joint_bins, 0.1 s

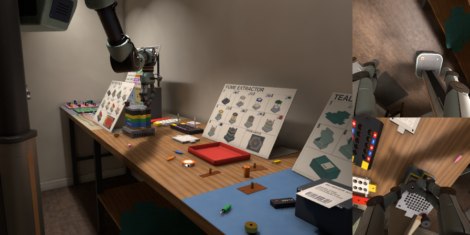R joints 30 6 71 5 -102 -161, 574 -285 181, 0 0 -100, -93 36 0, 19, tips 0 -18 146, 12 19 146, -12 19 147. L joints -5 24 123 27 -115 105, 367 309 221, 0 0 -100, 0 -100 0, 126, tips 0 75 145, 12 -74 147, -12 -74 147. Torso joints 891. Base. Camera -797 -615 350, 97 13 -18, 14 -99 0

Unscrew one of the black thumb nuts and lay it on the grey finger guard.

128 128 129 128 128 171 49 128 128 128 128 129 128 128 128 128 128 128 128 128 128 128 255 128 128 128 128 128 128 128 128 128 128 128 128 128
